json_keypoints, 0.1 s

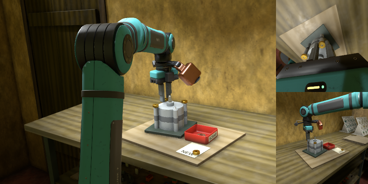R 761 180 124, 0 0 -100, 91 -40 0, 22. Camera -375 -445 509, 80 54 -26, 54 -84 -7
{"arm": {"points": [760.4, 180.0, 243.7, 741.8, 188.4, 123.6, 780.1, 171.5, 123.7]}}

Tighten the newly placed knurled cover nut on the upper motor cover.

{"arm": {"points": [759.3, 180.5, 244.3, 752.2, 186.8, 124.2, 767.2, 173.6, 124.3]}}
